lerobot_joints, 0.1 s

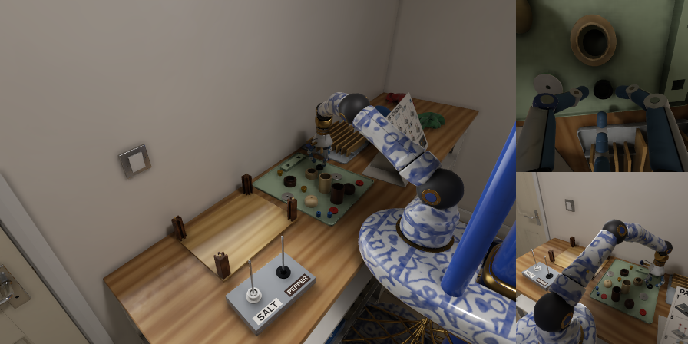R joints 5 59 -36 70 35 61 -8, 589 -242 48, 0 0 -100, 81 -59 0, 46, tips 0 -31 147, 27 16 147, -26 15 147. Torso joints 573. Base. Camera -47 794 812, 59 -58 -56, -72 -69 -6
{"j1.pos": 5.1, "j2.pos": 59.3, "j3.pos": -36.1, "j4.pos": 70.3, "j5.pos": 35.2, "j6.pos": 61.1, "j7.pos": -8.1, "grip.pos": 32, "thumb_x.pos": 0.0, "thumb_y.pos": -30.6, "thumb_z.pos": 146.8, "index_x.pos": 27.1, "index_y.pos": 15.7, "index_z.pos": 147.0, "middle_x.pos": -26.4, "middle_y.pos": 15.2, "middle_z.pos": 146.7, "t1.pos": 573.1, "forward.pos": 0.0, "left.pos": 0.0, "turn_left.pos": 0.0}

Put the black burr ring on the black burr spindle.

{"j1.pos": 5.1, "j2.pos": 60.2, "j3.pos": -35.7, "j4.pos": 70.1, "j5.pos": 35.5, "j6.pos": 60.4, "j7.pos": -8.0, "grip.pos": 32, "thumb_x.pos": 0.0, "thumb_y.pos": -30.5, "thumb_z.pos": 146.7, "index_x.pos": 27.1, "index_y.pos": 15.9, "index_z.pos": 146.9, "middle_x.pos": -26.2, "middle_y.pos": 15.5, "middle_z.pos": 146.6, "t1.pos": 573.0, "forward.pos": 0.1, "left.pos": 0.0, "turn_left.pos": 0.0}
